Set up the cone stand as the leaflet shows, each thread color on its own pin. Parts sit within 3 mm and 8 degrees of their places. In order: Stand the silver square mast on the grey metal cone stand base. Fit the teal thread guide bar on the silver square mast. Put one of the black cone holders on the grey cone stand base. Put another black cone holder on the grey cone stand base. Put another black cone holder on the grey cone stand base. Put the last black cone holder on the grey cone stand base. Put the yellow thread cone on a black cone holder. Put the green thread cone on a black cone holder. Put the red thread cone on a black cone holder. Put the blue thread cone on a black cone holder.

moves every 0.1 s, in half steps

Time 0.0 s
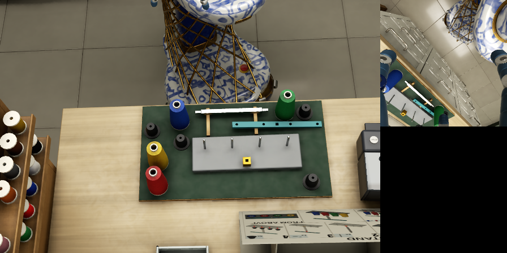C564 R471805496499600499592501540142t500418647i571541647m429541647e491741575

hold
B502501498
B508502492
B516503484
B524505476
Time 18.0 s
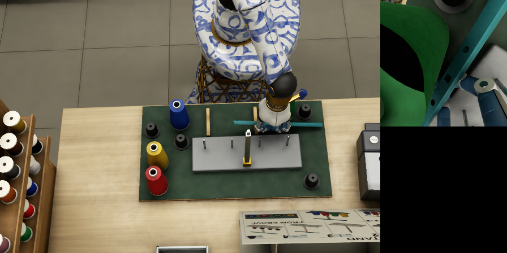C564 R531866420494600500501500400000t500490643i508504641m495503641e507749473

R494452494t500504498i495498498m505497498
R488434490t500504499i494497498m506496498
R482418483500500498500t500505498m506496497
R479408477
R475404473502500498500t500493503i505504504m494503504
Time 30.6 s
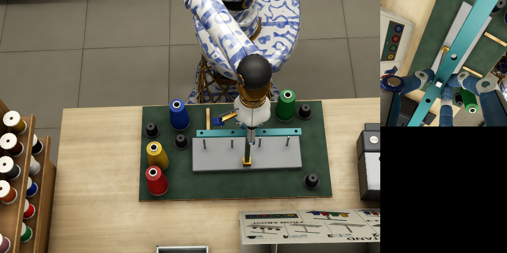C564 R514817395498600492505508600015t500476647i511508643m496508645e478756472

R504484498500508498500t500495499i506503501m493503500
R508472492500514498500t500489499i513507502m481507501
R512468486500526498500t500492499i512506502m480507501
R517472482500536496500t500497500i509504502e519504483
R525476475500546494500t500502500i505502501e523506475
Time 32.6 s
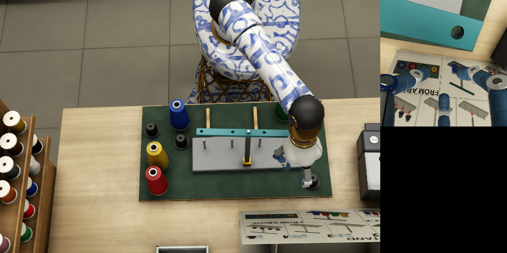C564 R545826371504599487592491461046t500469646i526515646m474516646e503765451

R526546501500562492500
R526550503500562492500
R526552507498562492500
R526552511498562492500
R522554515500560492500
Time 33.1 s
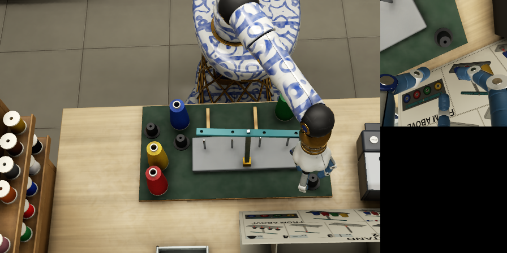C564 R552840372503599484554485417046t500469646i526515646m474516646e509765451

R519554519500560494500
R517552523498558494500e516496504
R515548526498552494500
R509536520500538494500
R508524516500526496500
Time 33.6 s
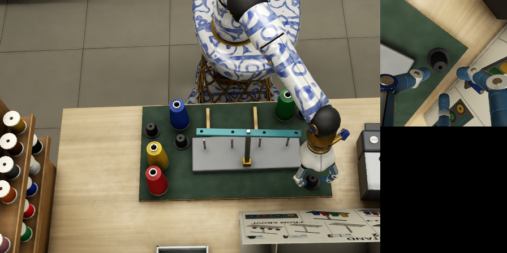C564 R556853378501598483507483402046t500469646i526515646m474516646e514764452

R502512508
hold
R500500500500500500500
hold
hold
R500512500t500502500i499500500m501499500
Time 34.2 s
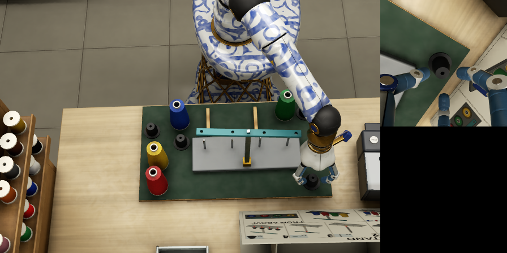C564 R557855379500598482502482402046t500469646i526515646m474516646e514764452

R502524498t500503499i496498499m503497499
R502534498t500501500i499500500m501499500
R502540500t500503500i496498499m504497499
R500536502t500500501i501501501m499500501
R500526502
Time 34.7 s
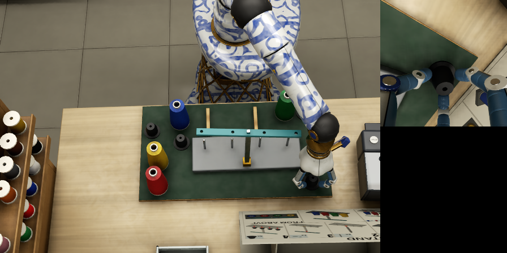C564 R557865379500599483502483402040t500472646i524514646m476514646e516767449

R500512500m498501501
Rt500499500
R500500500
hold
Rt500503500i497498500m503499500
Rt500505500i495497500m505498500
Rt500505500m505497500
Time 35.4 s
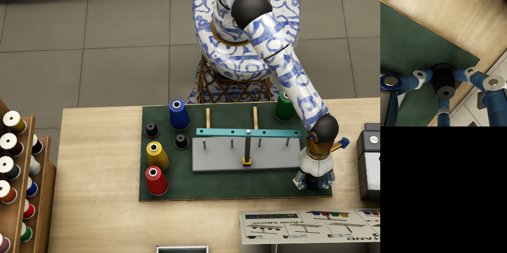C564 R557866379500598483502483402036t500474647i522513647m478513647e516767449

Rt500505500i495497500m505497500
Rt500505500i495497500m505497500
Rt500501500i499499500m505497500
Rt500503498i495497497m505497497
Rt500507497i490494495m509495495
R500496500t500510496i488493494m510494494
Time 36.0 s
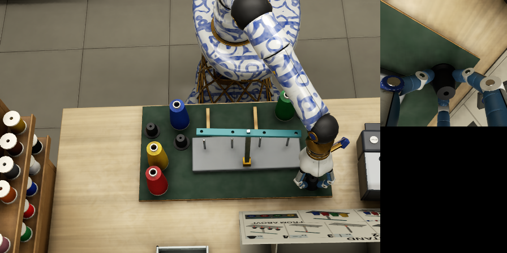C564 R557866379500598483502483402029t500476647i520511647m481511647e516767449

R500480504t500508497i491495496m508496496
R504460514
R507444540i491495496m508496497
R508438566t500508497
R498442584t500509497i490494496m509495496
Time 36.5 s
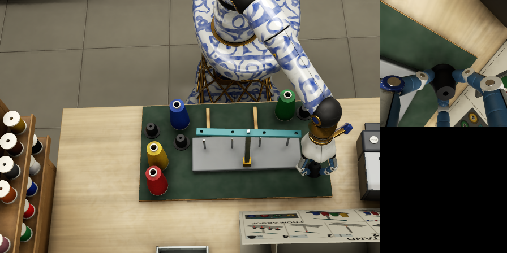C564 R558855387500598482502482402029t500477647i519511646m481511646e515759457

R479452589t500510496i489493495m511494495
R454460579i488492495m512493495
R434470560t500510496
R439484538m512494495
R455494521
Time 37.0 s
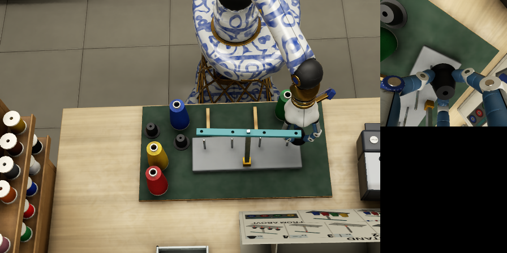C564 R548846404500598482502482402028t500477646i519511647m482510646e510747478

R476498509
R490498504
hold
R500500498502500500500
hold
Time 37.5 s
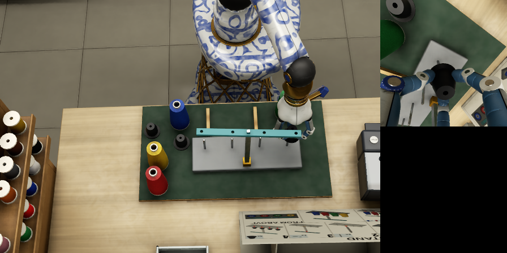C564 R543845406500599483502483401028t500477646i519511647m482510646e509746480

R500500500
hold
R496502500502500500500
R494502498506500498500
R494502496506500498500
